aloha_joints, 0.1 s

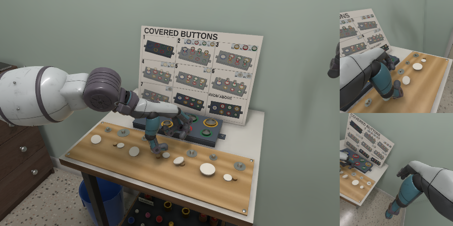R joints 32 119 22 111 -76 62 -146, 663 -413 325, 0 0 -100, 100 0 0, 119, tips 21 -14 152, 30 130 154, 6 130 155. L joints 116 35 -81 106 68 -48 45, 758 -100 43, -7 -35 -93, -81 56 -15, 25, tips 24 -27 134, 25 -90 135, 9 -54 92. Torso joints 275. Camera 283 -259 486, 78 28 -55, 33 -94 -1
[2.028, 0.614, -1.409, 1.846, 1.192, -0.846, 0.786, 0.21, 0.024, -0.027, 0.134, 0.025, -0.090, 0.135, 0.009, -0.054, 0.092, 0.565, 2.072, 0.390, 1.946, -1.334, 1.087, -2.553, 1.00, 0.021, -0.014, 0.152, 0.030, 0.130, 0.154, 0.006, 0.130, 0.155, 0.275]

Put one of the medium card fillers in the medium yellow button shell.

[1.983, 0.626, -1.409, 1.908, 1.067, -0.844, 1.006, 0.21, 0.024, -0.026, 0.134, 0.025, -0.090, 0.135, 0.009, -0.054, 0.092, 0.563, 2.073, 0.390, 1.945, -1.335, 1.087, -2.553, 1.00, 0.021, -0.014, 0.152, 0.030, 0.130, 0.154, 0.006, 0.130, 0.155, 0.275]
